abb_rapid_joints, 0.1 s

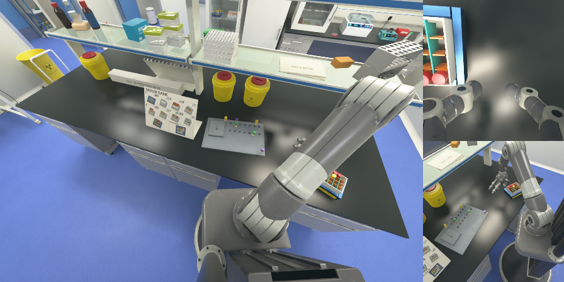R joints 48 46 -14 93 7 50 -133, 389 -498 123, 6 2 -100, 68 73 6, 32, tips 0 -29 176, 30 124 157, 0 27 178, -30 125 157. Torso joints 827. Base. Camera 11 153 892, 55 -2 -83, -4 -100 0
MoveAbsJ [48.1,45.9,-14.0,93.2,7.2,49.9,-132.8], vmax, fine, tool0;
g_MoveTo 32.3;
Set_thumb [0.0,-28.8,175.7];
Set_index [30.3,124.2,156.9];
Set_middle [0.0,26.8,178.1];
Set_ring [-30.3,124.7,156.9];
Set_torso [826.7];
Set_base [0.0,0.0,0.0];

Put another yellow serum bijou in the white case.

MoveAbsJ [42.6,45.8,-14.6,93.7,8.2,49.5,-128.5], vmax, fine, tool0;
g_MoveTo 32.5;
Set_thumb [0.0,-29.0,175.6];
Set_index [30.3,124.3,156.8];
Set_middle [0.0,26.9,178.1];
Set_ring [-30.3,124.8,156.8];
